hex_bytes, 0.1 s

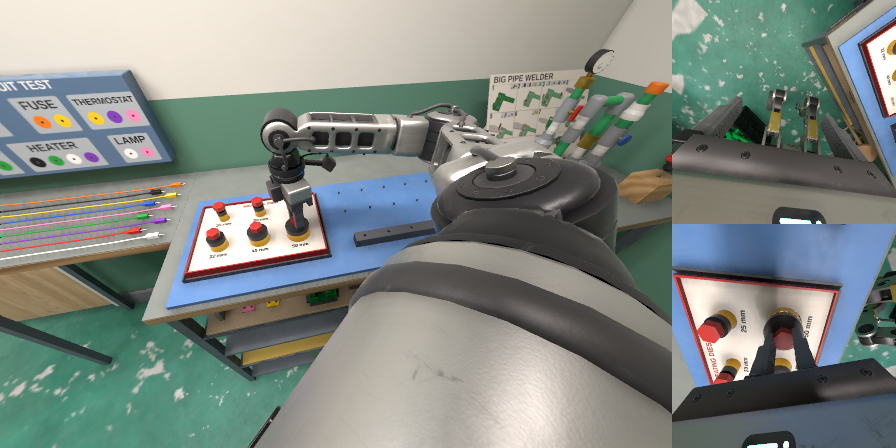R -95 373 381, 0 100 0, 51 0 -86, 24. L -338 156 2, 0 100 0, 60 0 80, 110. Base. Head -53 46. Camera 1214, 0 72 70, 100 0 0

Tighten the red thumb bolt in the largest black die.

8008008007FF7FFA98FFF800800800800800800000800800800800800
